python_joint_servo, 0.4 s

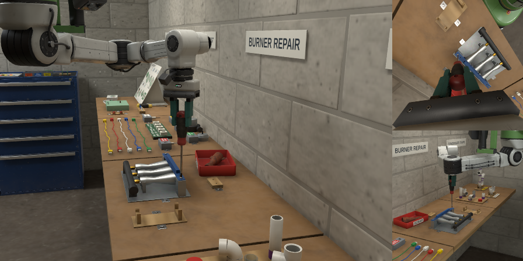R joints -54 83 84 113 -86 -98 -115, 724 -15 234, 0 0 -100, -84 54 0, 31. Torso joints 475. Base. Camera 476 -1125 481, 25 94 -23, 97 -25 1
arm.servo_j([-0.946, 1.448, 1.470, 1.975, -1.500, -1.709, -2.013])
arm.gripper.move(0.031)
torso.move(0.475)
base.move(0.000, 0.000, 0.000)

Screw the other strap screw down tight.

arm.servo_j([-0.942, 1.445, 1.476, 1.977, -1.493, -1.710, -1.052])
arm.gripper.move(0.000)
